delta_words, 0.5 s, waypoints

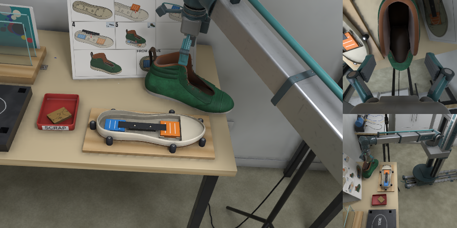R 113 550 825, 0 100 1, 25 -1 97, 96. Camera 1509, 9 69 71, 99 -12 0

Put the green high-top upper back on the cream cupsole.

R down 49
